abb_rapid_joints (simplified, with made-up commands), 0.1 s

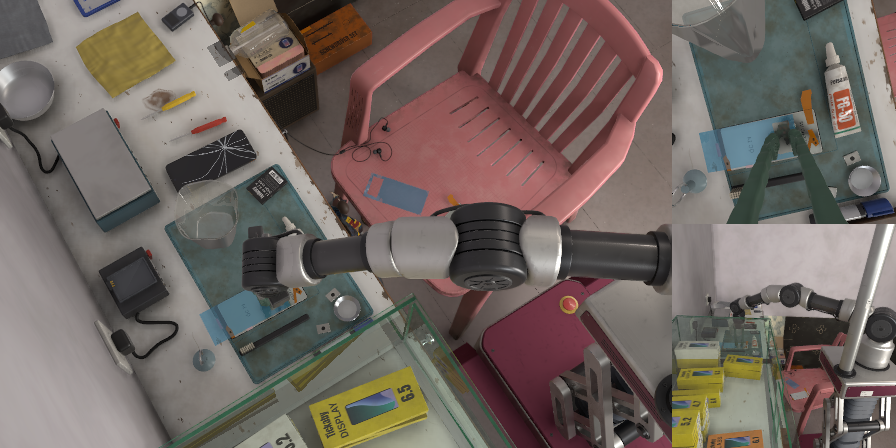R joints -55 79 0 39 -8 58 61, 482 583 936, 12 -1 -99, -4 -100 0, 15. Torso joints 372. Camera 45 680 2442, 31 -16 -94, -52 -85 -2
MoveAbsJ [-55.0,79.1,-0.2,39.3,-7.6,57.7,61.4], v10, fine, tool0;
g_MoveTo 14.8;
Set_torso [372.1];

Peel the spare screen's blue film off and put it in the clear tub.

MoveAbsJ [-55.5,81.0,-0.5,37.3,-7.7,57.8,62.0], v80, fine, tool0;
g_MoveTo 16.2;
